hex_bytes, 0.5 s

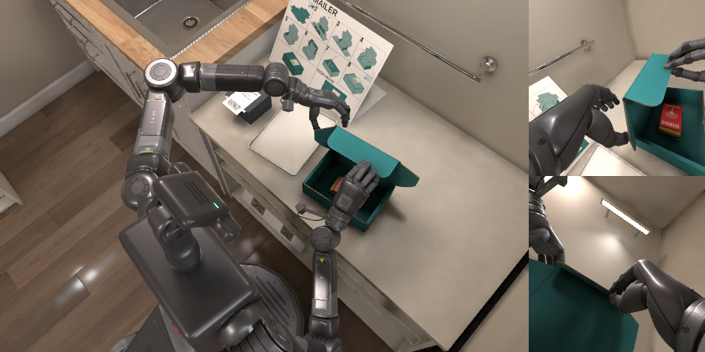R 186 986 519, 60 10 79, 6 -100 8, 0, tips 15 38 124, 21 50 125, 5 51 123, -13 50 121, -27 47 109. L 111 1014 670, 27 91 -31, -96 24 -14, 60, tips 15 -10 125, 21 -84 125, 4 -84 125, -13 -84 122, -28 -87 109. Base. Camera 1979, -8 89 45, 100 9 0

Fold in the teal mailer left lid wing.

800800800800800800FFF8008008008008008008008008008008008008008008009667CF8628687977A85A7800800800800800800800800800800800800800800800800800800
